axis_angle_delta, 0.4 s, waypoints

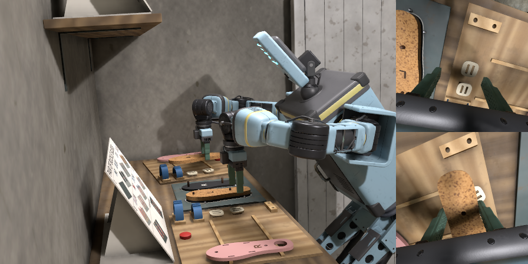R 492 -312 78, 0 -1 -100, -4 100 -1, 58. L 477 181 95, 0 0 -100, -5 100 0, 78. Base. Camera 793 1574 559, -14 -97 -19, -99 16 -6

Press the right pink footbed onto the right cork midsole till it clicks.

right position: -1.8 14.4 0.2; rotation: 0.01 0.03 -1.00 3.2; gripper: 5.2
left position: 1.4 14.4 -0.6; rotation: -0.04 0.00 -1.00 0.5
base: 0.0 0.0 0.0
